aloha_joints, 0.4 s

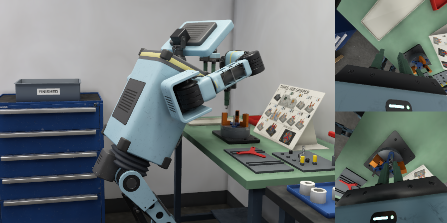R joints 139 -3 -96 84 -67 86 123, 428 97 178, 0 0 -100, 62 78 0, 12. L joints 149 59 -91 97 111 -114 -109, 455 359 306, 0 0 -100, 49 -87 0, 38. Torso joints 405. Base. Camera -628 -1768 487, 36 92 -17, 93 -36 1
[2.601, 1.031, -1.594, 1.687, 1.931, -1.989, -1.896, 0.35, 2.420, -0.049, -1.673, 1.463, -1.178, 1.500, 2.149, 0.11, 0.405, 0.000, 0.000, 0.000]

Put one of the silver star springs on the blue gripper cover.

[2.601, 1.031, -1.594, 1.687, 1.931, -1.989, -1.895, 0.35, 2.400, -0.052, -1.688, 1.469, -1.196, 1.481, 2.145, 0.07, 0.405, 0.000, 0.000, 0.000]
